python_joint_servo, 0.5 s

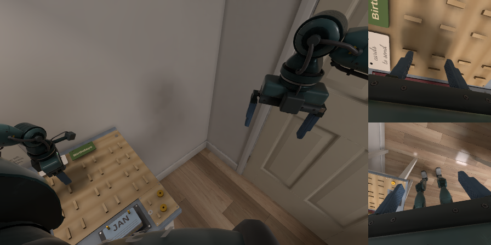R joints 97 25 -86 93 -83 97 -111, 463 -74 336, 0 0 -100, 0 -100 0, 110. L joints 19 96 -64 96 -88 45 -28, 265 553 64, 0 -1 -100, -48 -88 1, 65. Torso joints 500. Base. Head 20 43. Camera 107 29 628, 69 25 -68, 34 -94 0
right.servo_j([1.688, 0.443, -1.494, 1.630, -1.457, 1.691, -1.943])
right.gripper.move(0.110)
left.servo_j([0.331, 1.673, -1.122, 1.680, -1.536, 0.779, -0.486])
left.gripper.move(0.065)
torso.move(0.500)
base.move(0.000, 0.000, 0.000)
head.move(0.352, 0.751)

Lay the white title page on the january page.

left.servo_j([0.396, 1.481, -1.043, 1.123, -1.340, 0.957, -0.967])
head.move(0.349, 0.750)
